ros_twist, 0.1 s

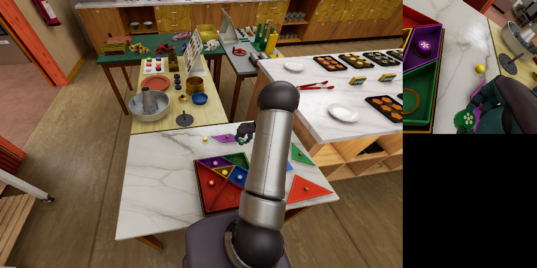R 544 -171 91, 1 0 -100, 40 92 0, 15, tips 15 25 124, 15 68 125, 6 43 68, -10 41 60, -21 40 55. Base. Camera 19 140 825, 64 -10 -76, -16 -99 0

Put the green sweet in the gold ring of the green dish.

twist: {linear: {x: -0.158, y: 0.064, z: -0.013}, angular: {x: 0.00, y: -0.01, z: -0.63}}
gripper: {position: 0.001}
thumb: {thumb_x: 0.000, thumb_y: 0.000, thumb_z: 0.000}
index: {index_x: 0.000, index_y: 0.000, index_z: 0.000}
middle: {middle_x: 0.000, middle_y: 0.000, middle_z: 0.000}
ring: {ring_x: 0.000, ring_y: 0.000, ring_z: 0.000}
little: {little_x: 0.000, little_y: 0.000, little_z: 0.000}
cmd_vel: {linear: {x: 0.000, y: 0.000}, angular: {z: 0.00}}
